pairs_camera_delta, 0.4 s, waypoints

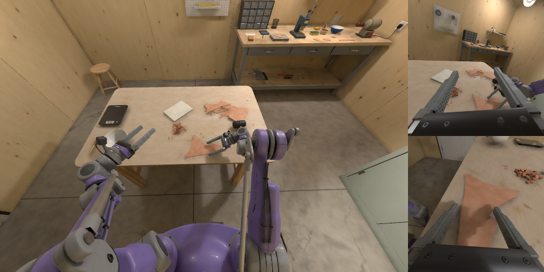R 36 82 915, -85 38 35, -12 -80 58, 80. L -253 -28 599, 49 -66 56, 83 16 -54, 80. Camera 813, 0 -59 -81

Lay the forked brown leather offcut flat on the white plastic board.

R: position x=+0 y=+6 z=+9 rotation rx=+0.0 ry=+0.1 rz=+0.0 | L: position x=+0 y=+0 z=+0
